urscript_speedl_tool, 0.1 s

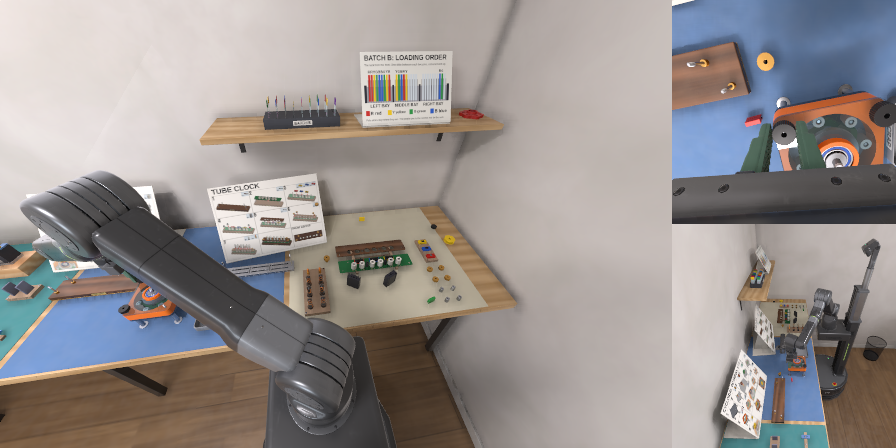R -632 614 429, 1 100 0, 100 -1 3, 25. Base. Head -9 41. Camera 723, 0 66 75, 100 0 0

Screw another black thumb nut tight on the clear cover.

speedl(in_tool([0.000, 0.000, 0.000, 0.00, 0.00, 0.14]), a=5)
rq_move(254)
set_base([0.000, 0.000, 0.00])
set_head([0.00, 0.00])
